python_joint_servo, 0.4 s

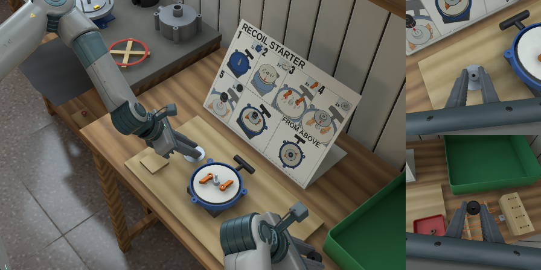R joints 86 59 -77 120 -125 85 69, 676 -343 184, 63 -11 -77, -17 -99 0, 29. L joints 101 34 -123 120 -142 59 98, 662 132 32, 63 -11 -77, -18 -98 0, 23. Torso joints 627. Base. Camera 265 -604 1089, 32 56 -76, 87 -50 0
right.servo_j([1.495, 1.024, -1.342, 2.088, -2.175, 1.485, 1.211])
right.gripper.move(0.029)
left.servo_j([1.760, 0.588, -2.154, 2.094, -2.479, 1.035, 1.714])
left.gripper.move(0.023)
torso.move(0.627)
base.move(0.000, 0.000, 0.000)

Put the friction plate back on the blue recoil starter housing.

right.servo_j([1.492, 1.025, -1.343, 2.089, -2.178, 1.484, 1.213])
right.gripper.move(0.021)
left.servo_j([1.829, 0.592, -2.146, 2.115, -2.403, 1.019, 1.667])
left.gripper.move(0.015)
torso.move(0.629)
